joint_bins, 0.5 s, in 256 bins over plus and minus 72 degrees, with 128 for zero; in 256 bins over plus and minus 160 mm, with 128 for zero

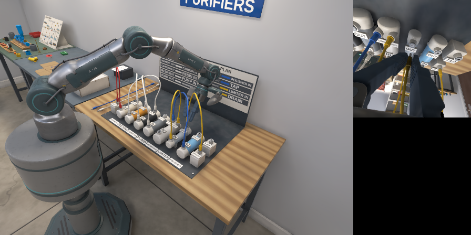R joints 13 58 63 -16 89 155, 589 -201 123, -53 -15 -83, 27 -96 0, 12. Torso joints 186. Base. Camera 56 -876 727, 46 68 -57, 84 -54 4

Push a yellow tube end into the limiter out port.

127 128 130 127 124 130 0 128 128 128 128
